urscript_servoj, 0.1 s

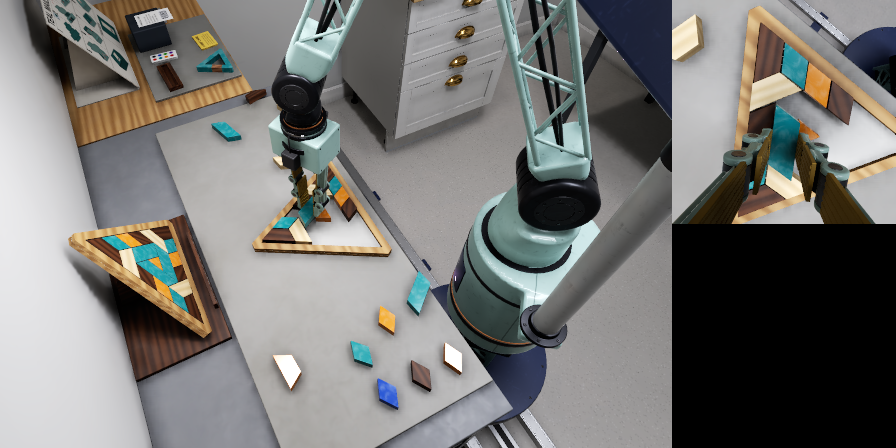R joints -7 21 137 0 23 112, 521 63 77, 0 0 -100, -96 26 0, 32. Torso joints 72. Base. Camera 250 681 926, 19 -55 -81, -95 -30 -1
servoj([-0.1262, 0.3609, 2.3836, 0.0058, 0.3961, 1.9592])
rq_move(208)
set_torso([0.072])
set_base([0.000, 0.000, 0.0000])

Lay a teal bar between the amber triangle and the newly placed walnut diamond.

servoj([-0.1259, 0.3677, 2.3869, 0.0065, 0.3858, 1.9578])
rq_move(222)
